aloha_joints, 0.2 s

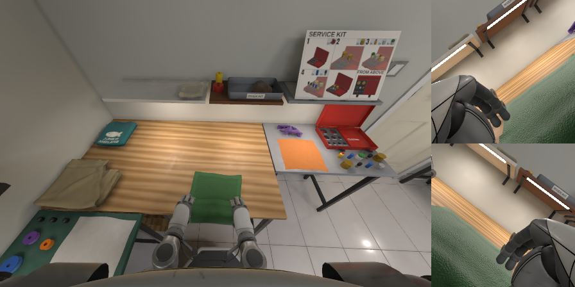R joints -21 25 -57 111 -74 -50 87, 344 -86 35, 51 3 -86, 86 5 51, 49, tips 13 16 135, 25 81 136, 7 82 135, -11 82 132. L joints -14 35 -61 113 -69 -52 91, 357 117 36, 51 -6 -86, -85 11 -52, 46, tips 13 -19 134, 25 -81 135, 6 -81 135, -11 -81 131. Torso joints 820. Base. Head 0 48. Camera 129 0 737, 67 0 -74, 0 -100 0
[-0.246, 0.618, -1.070, 1.977, -1.206, -0.906, 1.595, 0.44, 0.013, -0.019, 0.134, 0.025, -0.081, 0.135, 0.006, -0.081, 0.135, -0.011, -0.081, 0.131, -0.366, 0.443, -0.992, 1.938, -1.294, -0.871, 1.516, 0.47, 0.013, 0.016, 0.135, 0.025, 0.081, 0.136, 0.007, 0.082, 0.135, -0.011, 0.082, 0.132, 0.820, 0.000, 0.000, 0.000, -0.002, 0.839]

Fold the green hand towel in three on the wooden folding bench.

[-0.247, 0.619, -1.069, 1.982, -1.204, -0.907, 1.591, 0.54, 0.012, -0.011, 0.134, 0.025, -0.086, 0.135, 0.006, -0.086, 0.135, -0.011, -0.087, 0.131, -0.365, 0.442, -0.991, 1.943, -1.290, -0.872, 1.508, 0.53, 0.012, 0.013, 0.134, 0.025, 0.087, 0.136, 0.007, 0.087, 0.135, -0.011, 0.088, 0.132, 0.820, 0.000, 0.000, 0.000, -0.001, 0.839]
